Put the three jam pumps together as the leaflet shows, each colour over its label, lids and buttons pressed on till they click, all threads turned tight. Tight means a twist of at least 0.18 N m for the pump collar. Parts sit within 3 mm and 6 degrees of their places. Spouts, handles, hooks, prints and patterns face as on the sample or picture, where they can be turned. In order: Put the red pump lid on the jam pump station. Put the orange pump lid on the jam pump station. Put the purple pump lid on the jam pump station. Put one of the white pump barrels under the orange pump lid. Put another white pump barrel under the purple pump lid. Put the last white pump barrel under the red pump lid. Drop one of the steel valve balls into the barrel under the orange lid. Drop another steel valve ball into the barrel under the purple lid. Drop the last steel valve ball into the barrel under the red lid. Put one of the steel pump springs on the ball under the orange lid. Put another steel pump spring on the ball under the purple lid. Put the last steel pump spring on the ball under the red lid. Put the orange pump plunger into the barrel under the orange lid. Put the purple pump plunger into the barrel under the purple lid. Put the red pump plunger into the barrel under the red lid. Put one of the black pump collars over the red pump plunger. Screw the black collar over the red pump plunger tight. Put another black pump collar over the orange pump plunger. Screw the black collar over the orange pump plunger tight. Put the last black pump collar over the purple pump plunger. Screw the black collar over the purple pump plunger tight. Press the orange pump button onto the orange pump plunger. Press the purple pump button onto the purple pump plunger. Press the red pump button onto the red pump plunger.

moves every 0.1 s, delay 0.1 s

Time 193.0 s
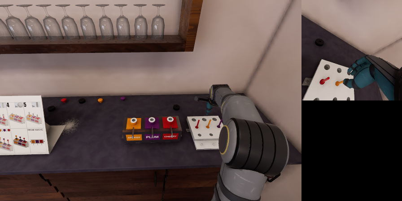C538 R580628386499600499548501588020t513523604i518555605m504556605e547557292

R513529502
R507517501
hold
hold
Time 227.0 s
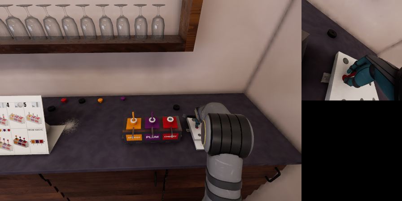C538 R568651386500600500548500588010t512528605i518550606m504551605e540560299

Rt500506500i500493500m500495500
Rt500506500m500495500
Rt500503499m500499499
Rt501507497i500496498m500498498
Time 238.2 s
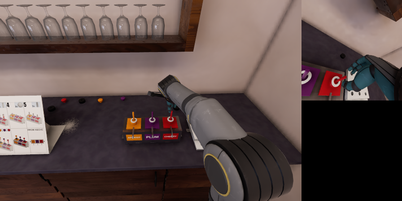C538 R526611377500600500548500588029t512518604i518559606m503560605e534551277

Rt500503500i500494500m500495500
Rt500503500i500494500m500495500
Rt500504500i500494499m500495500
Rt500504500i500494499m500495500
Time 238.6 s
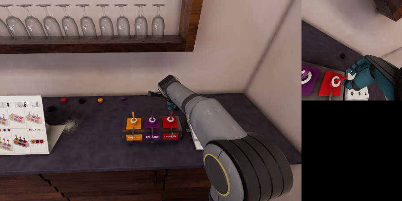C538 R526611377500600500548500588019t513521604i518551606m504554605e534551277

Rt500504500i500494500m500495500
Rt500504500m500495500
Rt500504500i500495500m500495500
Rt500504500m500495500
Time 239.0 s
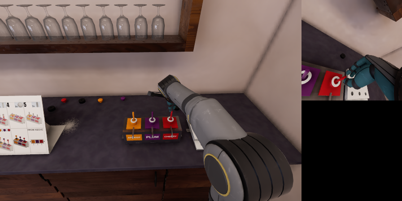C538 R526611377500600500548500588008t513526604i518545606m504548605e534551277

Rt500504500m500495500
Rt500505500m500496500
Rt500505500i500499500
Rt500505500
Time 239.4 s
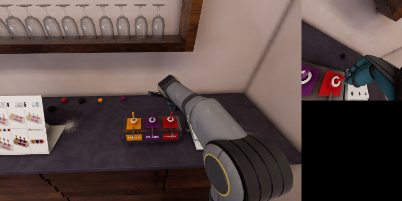C538 R526611377500600500548500588000t513531604i518542605m504543605e534551277

Rt500505500
Rt500503500
Rt500505498i499496498m500498499
Rt501510496i499492497m500497498
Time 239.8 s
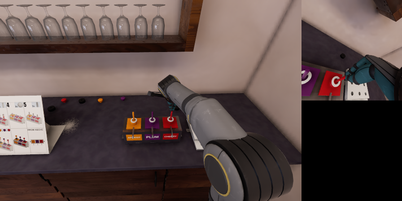C538 R526611377500600500548500588000t512535604i518542605m503541604e534551277

Rt501509496i499493497
R501501500t501503499i500497499m500499500
R501504500
R501508500
R501510500
R501510500
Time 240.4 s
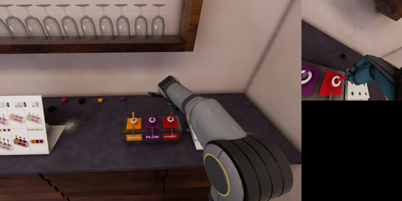C538 R526612377500600500548500588000t512534604i518542605m503541605e534551278

R500509501
R500507501
hold
R501503500
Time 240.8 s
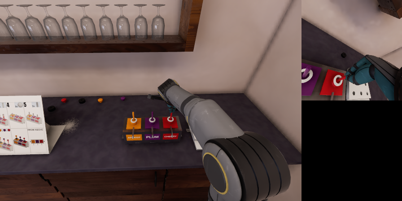C538 R526615377500600500548500588000t512534604i518542605m503540605e534551278

Ri500498499
Rt500503499
hold
hold
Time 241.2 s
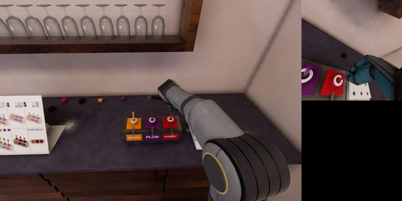C538 R526615377500600501548500588000t512534604i518541605m503540604e534551278

R501498501t500502499i499500500m500502501
R501493501t500493500i500509502m500511502
R501486501t500483500i502522502m499520501
R501481501t500479500i500520500m500521500
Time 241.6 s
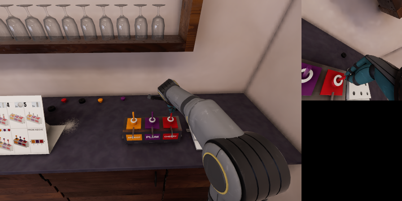C538 R526614377500600500548500588001t512531604i518546606m503545605e534551278

R501481500t500485500i499516499m500514499
R501485500m501510500
R500490500m500505500
hold
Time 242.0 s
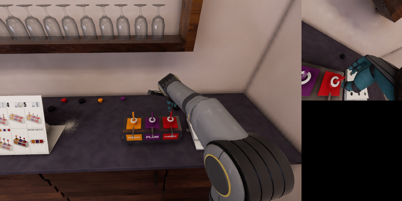C538 R526609377500600500548500588038t512514604i517565606m503564605e534551277

Rm500501500
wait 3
Rt501498500i500502499m500502500
hold
Ri500502500
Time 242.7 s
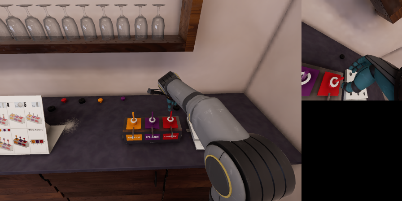C538 R526608377500600500548500588041t513513604i517566605m503566605e534551277

Rt500499500
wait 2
R504500510500499500500t500494500i500505500m500505500
R508501521500497500500t500492500i500508500m500508500
R513503537501494499500
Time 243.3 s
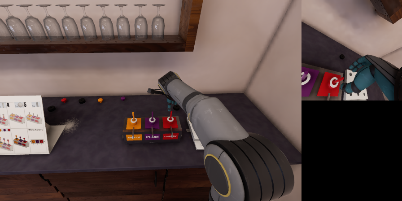C538 R527608379500600500547500588051t513507604i517572606m503571605e534551279

R516507550501491499500
R517515557502489499500t500498500m500502500
R515526560502488500500
R511537557502488500500
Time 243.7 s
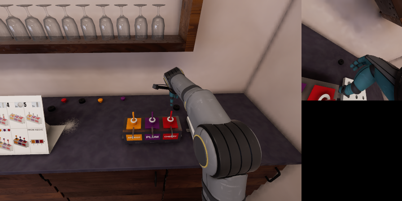C538 R532612395501600501537499593060t513503604i517576606m503575605e533556292

R508546553502488500500
R505552549502488500500e509534547
R503556547502488500500
R502557546503488500500
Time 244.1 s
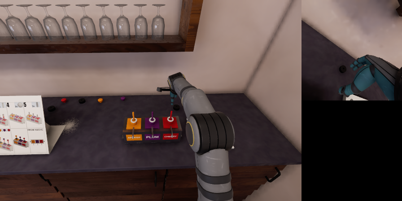C538 R534627411501600502525498597060t513503604i517576606m503576605e535567307

R502556545503488500500
R502551540502490500500
R502544535502491500500
R501534526502493501500
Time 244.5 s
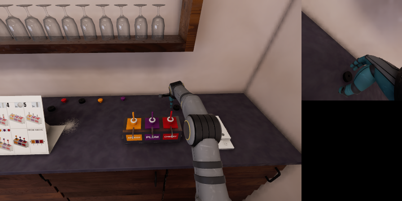C538 R534643424501600504514496599060t513503604i517576605m503576605e537582319

R501524519
R500513511501497500500
hold
hold
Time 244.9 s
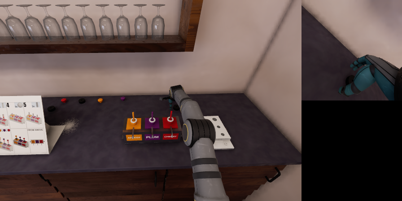C538 R534649429501600505509495599060t513503604i517576605m503576605e539590323

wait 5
R500500499
hold
hold
hold
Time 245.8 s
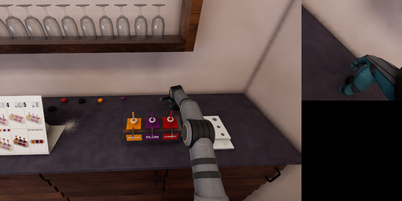C538 R534649429501600505509495599060t513503604i517576606m503576605e538590323

B500499500
B504491500
B509478499
R503500501 B513467499
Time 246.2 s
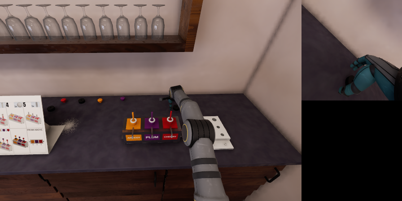C538 R535649429501600505509494599060t513503604i517576606m503576605e540590324

B512467499
B508477499
hold
hold
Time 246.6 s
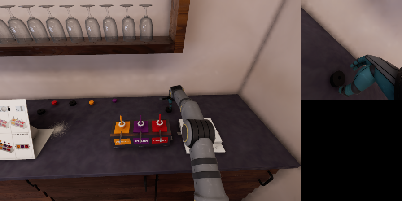C538 R534650429500600505509495599060t513503604i517576605m503576605e537590323

hold
hold
hold
hold
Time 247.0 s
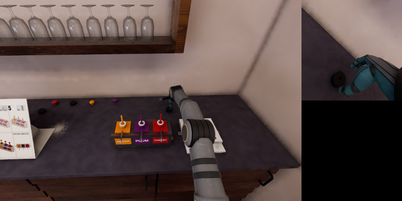C538 R534649429501600505509495599060t513503604i517576606m503576605e538590323

hold
R500502500
R499503501
R499504501
hold
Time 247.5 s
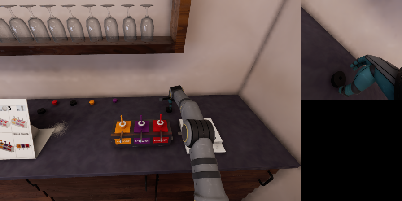C538 R534650429501600505509495599060t513503604i517576606m503576605e538591323

hold
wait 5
R499506500
R498513501
R497522501
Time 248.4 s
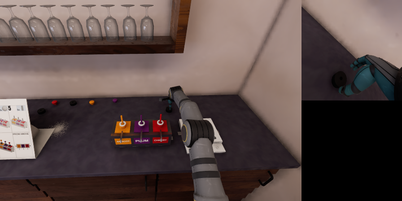C538 R534651429501600505509495599060t513503604i517576605m503576605e538592324

R498526502
R499524501
R500519501
R500511500
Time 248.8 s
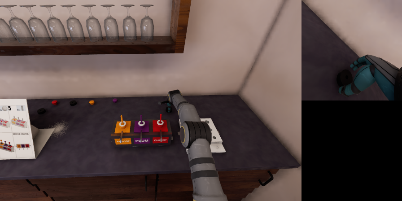C538 R533659430501600505509495599060t513503604i517576606m503576605e537595325

hold
hold
Rt500504500i500498500m500497500
Rt500506500i500496500m500495500
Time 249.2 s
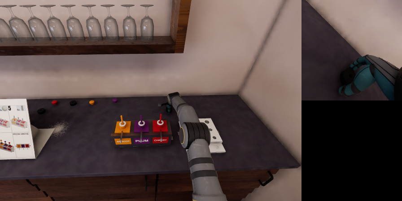C538 R533661430501600505509495599060t513503604i517576606m503576605e537596325

Rt500506500m500495500
Rt500505500i500496500m500495500
Rt500505500i500496500m500495500
Rt500505500i500496500m500495500
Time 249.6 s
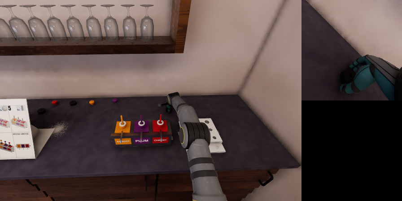C538 R533661430501600505509495599048t513509604i517571605m503570605e537596325

Ri500495500m500495500
Rt500504500i500495500m500495500
Rt500499500i500495500m500500499
Ri500495500m500501500
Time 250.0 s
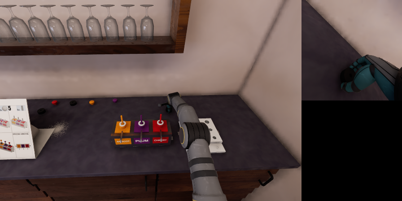C538 R533661430501600505509495599041t513512604i517566606m503565606e537596325

Rt500504500i500498500m500498500
Rt500511499i500496499m500496500
Rt501516498i500493499m500494499
Rt501513498i500494499m500496499
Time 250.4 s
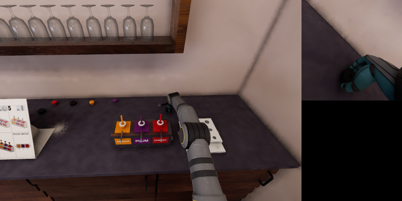C538 R533661430501600505509495599040t513513605i517565605m503565605e537596325

Rt501509499i500495499
hold
hold
R501490500t500509499
R500480499500499500500
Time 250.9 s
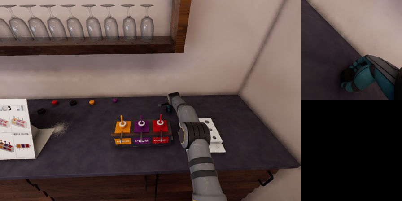C538 R533661430501600505509495599039t513513605i518565605m503565605e537596325

R499471493500493500500
R497469487500487500500
R495471480500480500500
R493475477500477500500
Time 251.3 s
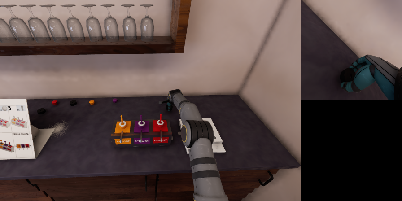C538 R532653428501600505501495600039t513513605i518565605m503565605e541588322

R492477475500475500500
R492479474500474500500t500511498i500494499
R492479474500474501500t500512498i500493499m500495499
R492480474500474501500t501513498i500492499
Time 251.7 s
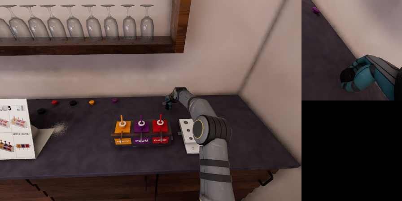C538 R530646420499600505475495597039t513513604i518565605m503565605e549580317

R492479474500474501500
R492480475500474500500
R492480475500474500500
R493480475500474500500
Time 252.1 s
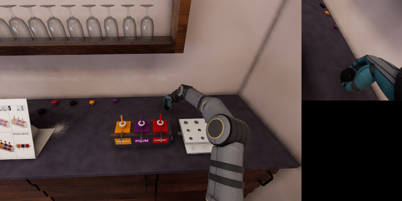C538 R527640412498600505449494586039t513513604i518564605m503565605e556577313

R493480474499474500500
R493480474499474500500
R492480474499474500500
R492480475500474501500
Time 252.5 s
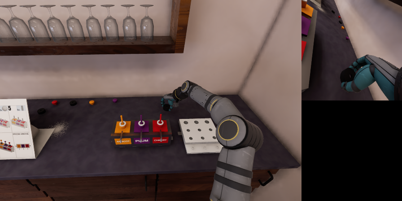C538 R524634404497600504427495569039t513513604i518564605m503565605e561576310

R493480475500474501500
R493480475500474500500
R492481475500474500500
R492481475499474500500
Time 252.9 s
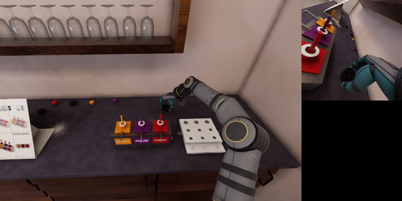C538 R522628396496600503411495546039t513513604i518564605m503565605e563576309

R492481474499474500500
R492480475499474500500
R492481474500474500500t501509499i499495500m501496499
R492480475500474500500
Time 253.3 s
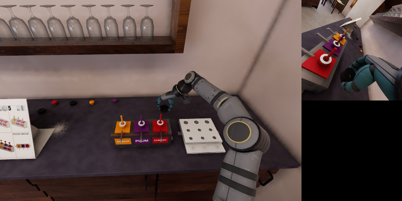C538 R519622388495600502402495519039t513513604i518564605m503565605e563576309

R493481474500474500500i499495499
R493480475499475500500t500511498i499493499
R493481475499475500500t500510499i500495499
R492481475499475500500t500509499
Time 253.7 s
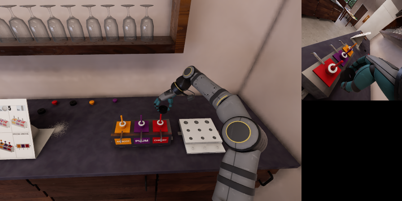C538 R516616380495600500401495491039t513513604i517564605m504565605e561576310

R493483477500477500500
R494485480500480500500t501511498i500494499
R496493486500485500500t501509499i499495499
R497500490499490500500
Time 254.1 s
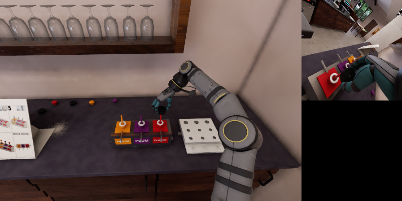C538 R514611373495600499406495468039t513513604i518564605m504565605e559575310

hold
hold
R500501499500499500500
R500500500
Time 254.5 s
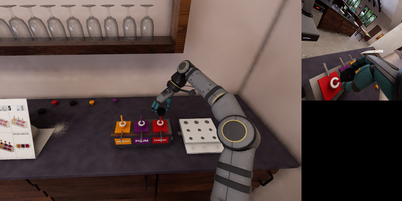C538 R513611371495600498408495461039t514513604i517564605m504565605e559576311

hold
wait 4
R500505500
R500511500
R500516500t499510499i500496500
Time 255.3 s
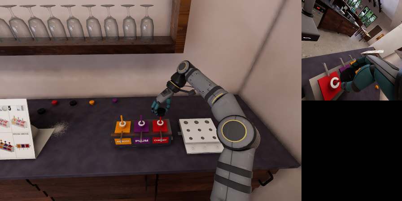C538 R513612371495600498408495461039t514513604i517564605m504565605e559576311

R500516500
R500514500e507505500
R500511500501500500500
hold
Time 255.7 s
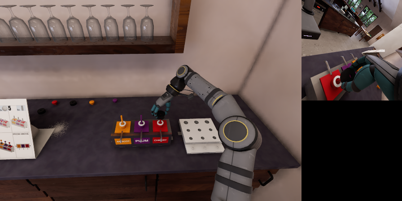C538 R513617371495600498408495461039t513513605i517565605m504565605e561577311

hold
hold
hold
R500503500500497500500
R500506500500493500500
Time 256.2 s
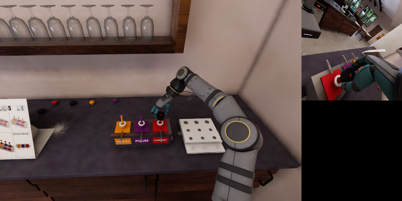C538 R513618371495600499408495461039t513513605i517565605m504565605e562577311

R501509500500490500500
R501511500500488500500t501509499i500495499m500496499
R501512499500487500500
R501513500500486500500
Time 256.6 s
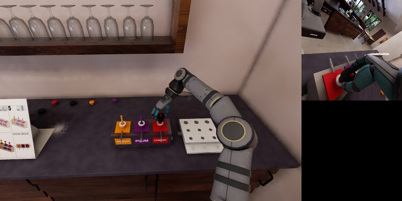C538 R513621371496600499413495450039t513513605i518565605m504565605e560580313

R501513500499486500500
R501512500500486500500
R500512500500489500500
R500511500500492500500
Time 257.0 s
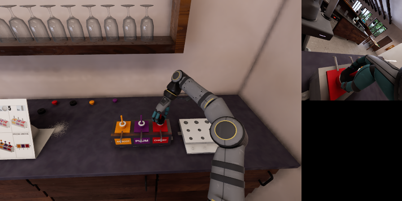C538 R513625371496600498422495438039t513513605i518565605m504565605e558584317

R500511500500495500500
R501510500
hold
hold
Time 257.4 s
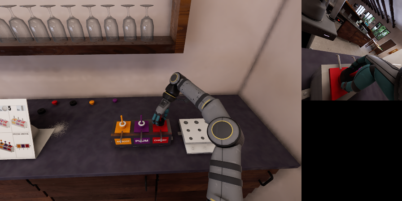C538 R513628371496600497425495435039t513513605i518565605m504565605e557585318

R500502500
Rt501512498i500494499
Rt501513498i500493499m500495499
hold
R500502500500502500500t501514498
R500502500500513500500
R500501500500526500500
R500501499500545500500
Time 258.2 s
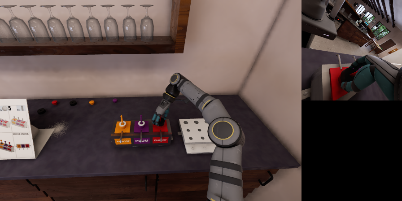C538 R513629371496600498421495439038t513513604i518564605m504565605e560583316

R499501499500560500500
R499501499499570501500
R499502500499574501500
R499502500500575501500t501512498i499494499m500496499
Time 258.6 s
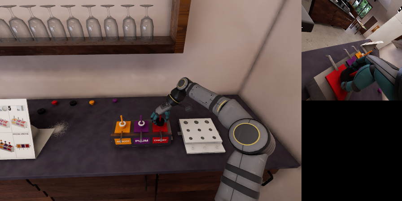C538 R513628371496600501400496496038t513513605i518564605m504564605e567569300

R499502500500575501500t501514497i499493499
R499503501500574500500
R500504501500572500500
R501503501500563500500
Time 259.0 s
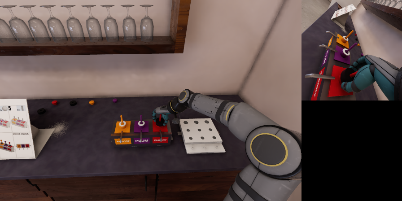C538 R512629371498600503428496569038t512514604i518564605m503565605e552554283

R501502501501553500500
R500501501501544501500
R500501501501541500500
R500501502501542500500t501511498m500494499
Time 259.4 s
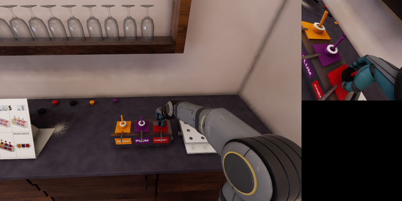C538 R513629372500600504478496598038t513515604i518565605m503566605e539550276

R500501502501546499500
R501501503501551499500
R502501503501559498500
R502501503501567498500
